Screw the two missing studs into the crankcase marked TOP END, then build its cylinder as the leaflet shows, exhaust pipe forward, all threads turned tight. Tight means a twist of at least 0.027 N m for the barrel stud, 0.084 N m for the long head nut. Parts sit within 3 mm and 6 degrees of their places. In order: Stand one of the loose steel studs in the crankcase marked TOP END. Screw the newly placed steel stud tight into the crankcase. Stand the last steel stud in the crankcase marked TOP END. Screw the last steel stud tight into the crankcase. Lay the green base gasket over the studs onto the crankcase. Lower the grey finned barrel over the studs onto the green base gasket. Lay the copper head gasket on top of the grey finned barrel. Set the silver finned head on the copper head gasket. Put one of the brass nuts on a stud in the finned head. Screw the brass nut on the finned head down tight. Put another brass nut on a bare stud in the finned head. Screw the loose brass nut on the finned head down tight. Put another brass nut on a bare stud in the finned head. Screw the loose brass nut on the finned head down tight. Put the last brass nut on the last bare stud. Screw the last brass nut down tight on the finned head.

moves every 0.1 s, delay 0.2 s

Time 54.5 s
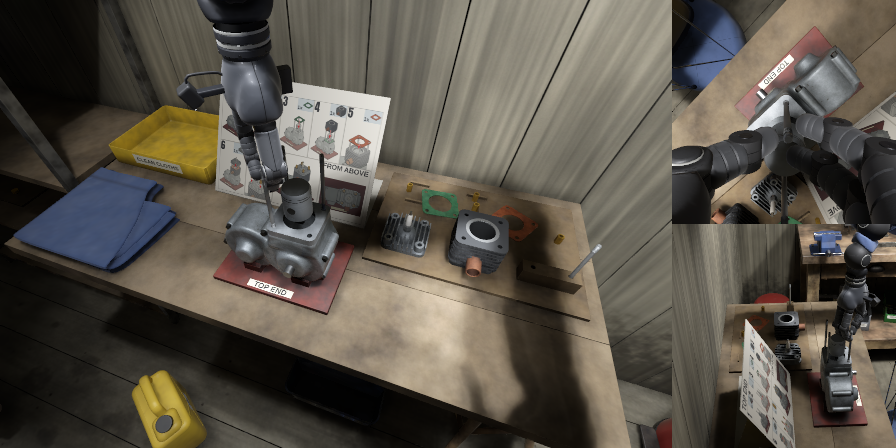C548 R473579348500600500459500591011t500483676i515520678m485514677e581476336

R497499502500453500500
R496499501500450500500
R496499501501450500500e495489492
R496499501501450500500e495486491
R496499500500450500500e495487492
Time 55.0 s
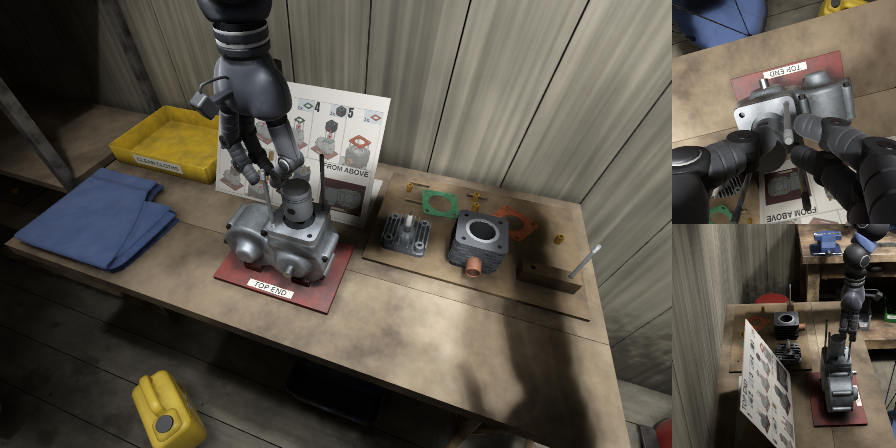C548 R473579349500600500415501553013t500482676i515518678m485517678e580473334

R495498500500450500500e495489493
R496499500500449500500e495489492
R496499499501448500500e494488491
R495499497501447500500e494488491
R495499497500448500500e494488491
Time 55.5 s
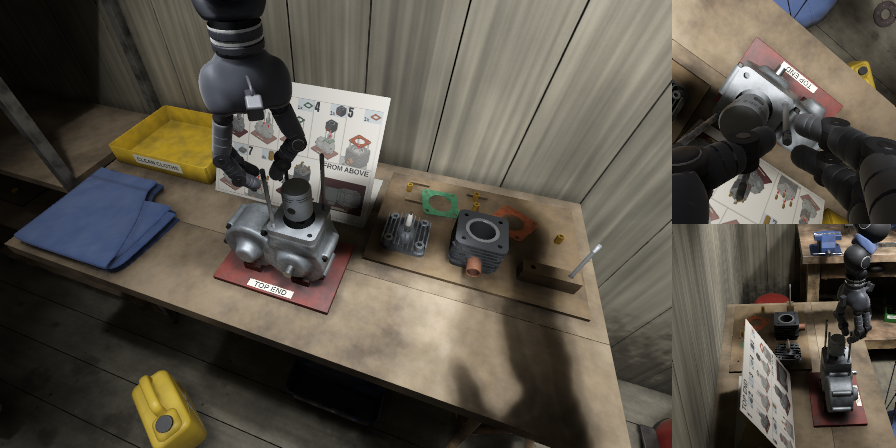C548 R471579350501600500406501466013t500482676i515518678m485517678e576465329

R496499497500448500500e494487490
R497499497500448500500e495487490
R497499496500448500500
R498499496500448500500e495487489
R499499496501448500500e496486487
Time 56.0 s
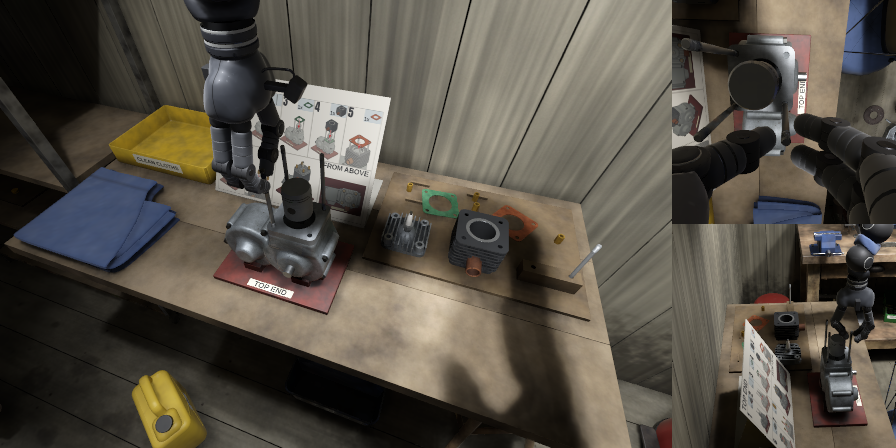C548 R470579349501600500473500404013t500482676i515518678m485517678e573458324

R499498495501447500500e496486487
R500499495500448500500e496487487
R500499496500448500500e496487487
R501499497500449500500e496487487
R501499497500448500500
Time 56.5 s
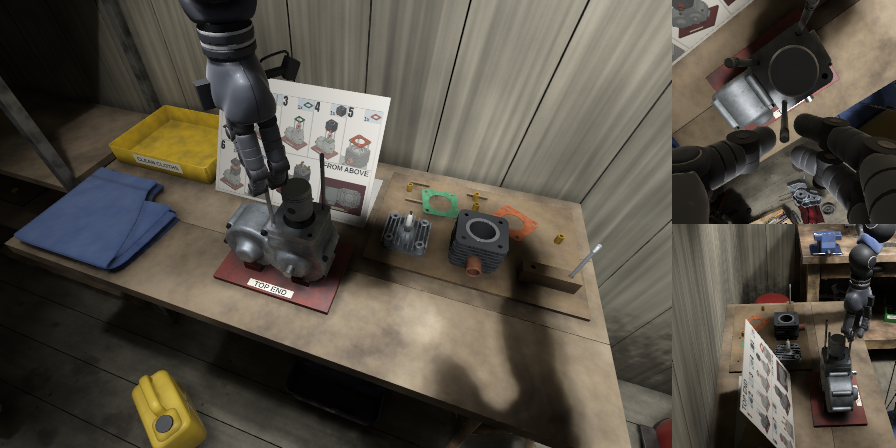C548 R470579347501600500562500422013t500482676i515518678m485517678e570450317

R501499498500448500500e495487487
R501499498500448500500
R502499498500448500500e494487485
R503499499500447500500
R502498500500448500500
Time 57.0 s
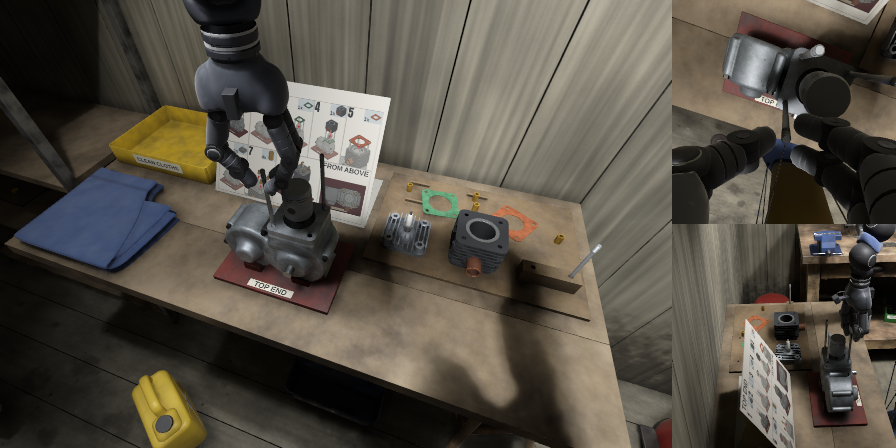C548 R471579346501600500600499503013t500482676i515518678m485517678e566443310

R502498501501449501500t500503500i500497500m500498500e492489486
R501499501500449501500t500504500i500496500m500496500
R501499502500448500500t500504500i500495500
R500499502500447500500t500504500i500495500m500496500e486490486
R499499502501448500500t500504500i500495500m500496500
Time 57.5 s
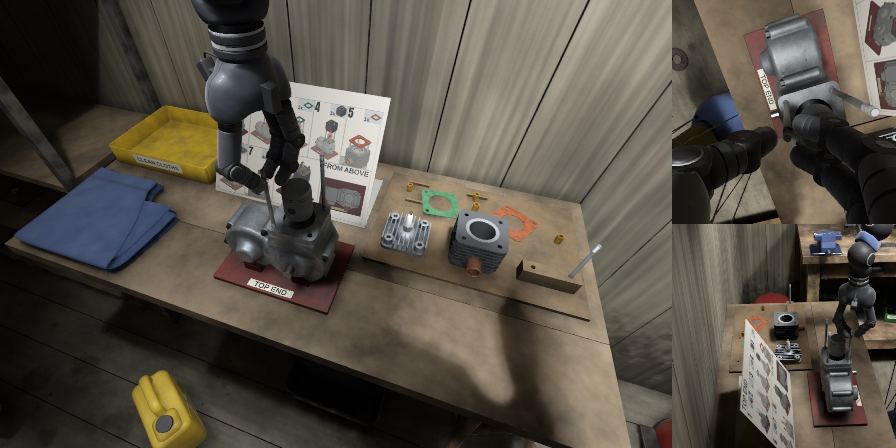C548 R473579346500600500556500583010t500484676i515516678m485516678e562436301

R499499502501456500500t500504500i500501500m500496500
R499499501500475500500t500504500i500501499m500496500
R500499500500492500500t500504500m500496500
Rt500501499i500496499m500499499
R499499499t500508496i500491497m500495497
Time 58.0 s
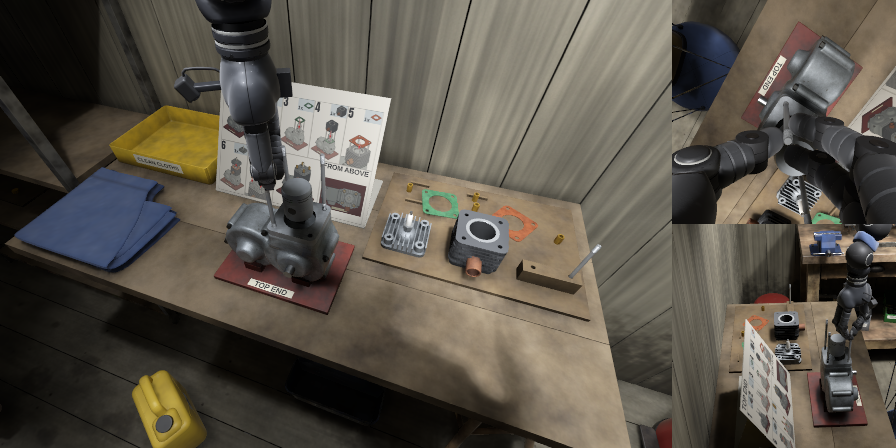C548 R474579348501600500482500598000t500489676i515514678m485510678e556432295

R498499498500508500500t500509495i500490497m500495497
R498499497500527500500m500495498
R498499497500544500500t500509496i500490497m500496499e512509513
R498499496500552500500t500510495i500489496m500495498
R497499496499553500500t500513494i500487495m500493497
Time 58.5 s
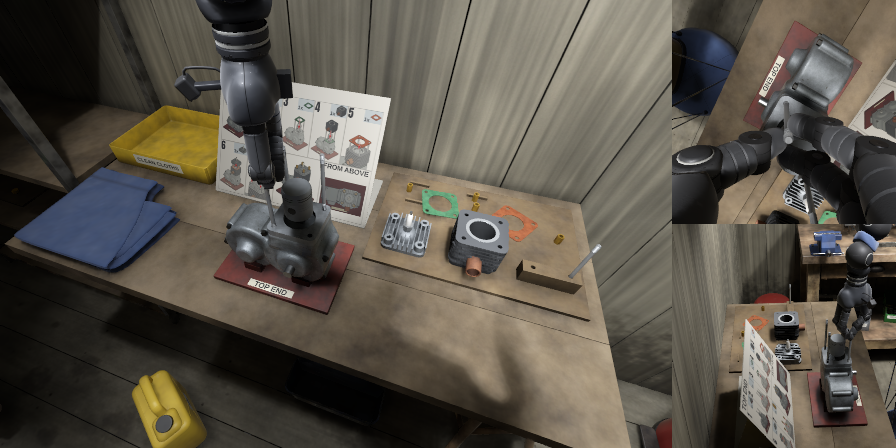C548 R474579348501600500496500600000t500492675i515512678m485506676e558433296

R497500497499552500500t500515492i500486494m500492496e511513517
R497499497500552500500i500485493
R496499497500553500500i500485494
R496499498499552500500m500493497e508514518
R496499499499552500500e506513516
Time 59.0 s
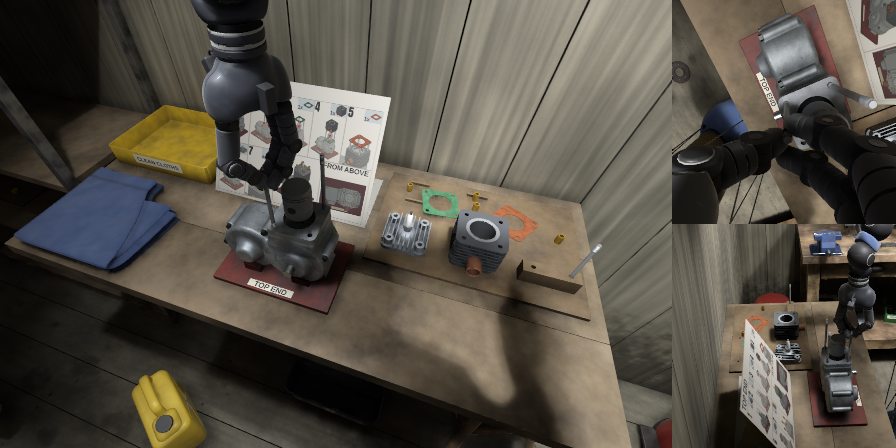C548 R472579346500600500579500562000t500492675i515511678m485504675e564438304

R496499499500552499500e505514516
R497500499500552499500e506515517
R497500500499552500500
R497500501499552500500e506515516
R497500501500552500500
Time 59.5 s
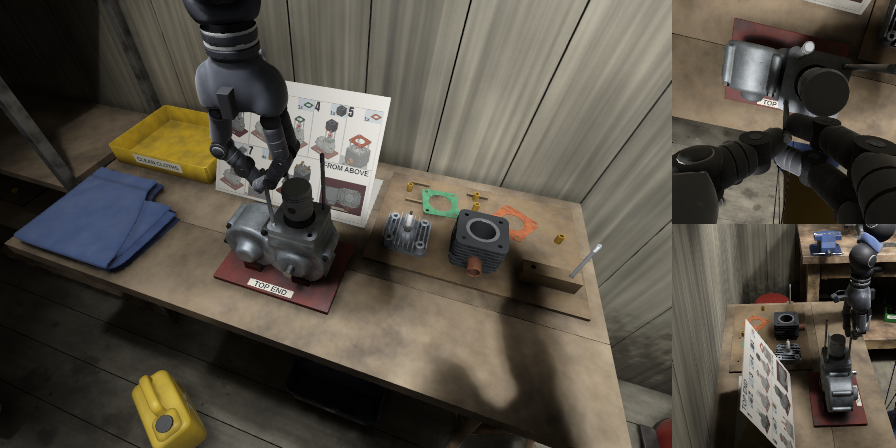C548 R471579346501600500596500473000t500492675i515511678m485503675e568445312

R498500501500552499500
R499500501500552500500e506516515
R499500502500553500500
R500500501500553500500
R501500501499552500500e506515513
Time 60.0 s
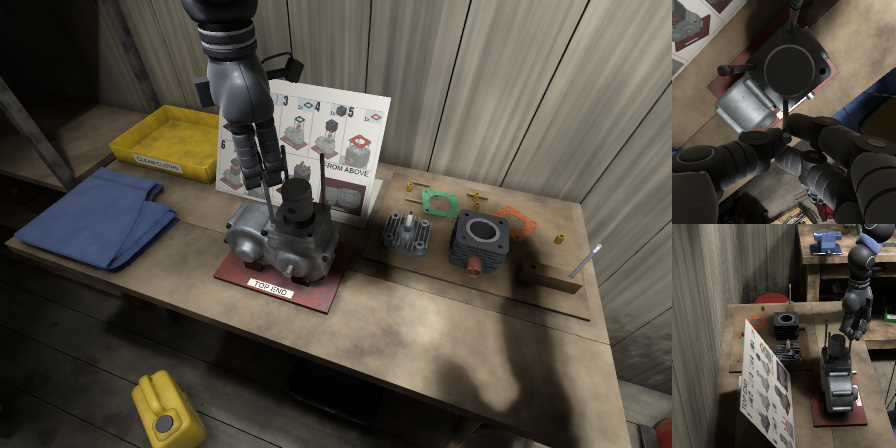C548 R470579348500600500535500406000t500492675i515510677m485503675e571453320

R501500501499551500500
R502500501500552500500
R502500500500552500500e506516512
R502500500500552499500
R502500499500552499500
